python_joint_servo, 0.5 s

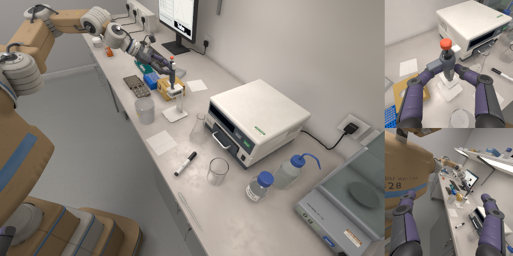R joints 92 39 -62 82 -52 73 132, 347 -92 443, -48 87 -7, 78 46 42, 126, tips 0 -74 146, 0 74 147. L joints 79 120 -70 123 -43 -9 -161, 348 618 259, 80 22 -56, 27 -96 -1, 18, tips 0 17 145, 0 -18 146. Torso joints 563. Camera 569 -56 679, -10 67 -74, 97 22 6
right.servo_j([1.603, 0.680, -1.085, 1.440, -0.900, 1.276, 2.301])
right.gripper.move(0.126)
right.move_thumb(0.000, -0.074, 0.146)
right.move_index(0.000, 0.074, 0.147)
left.servo_j([1.388, 2.096, -1.220, 2.143, -0.753, -0.164, -2.812])
left.gripper.move(0.018)
left.move_thumb(0.000, 0.017, 0.145)
left.move_index(0.000, -0.018, 0.146)
torso.move(0.563)

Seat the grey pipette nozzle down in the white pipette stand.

left.servo_j([1.398, 2.098, -1.283, 2.144, -0.705, -0.184, -2.839])
left.gripper.move(0.003)
left.move_thumb(0.000, -0.009, 0.132)
left.move_index(0.000, 0.019, 0.125)
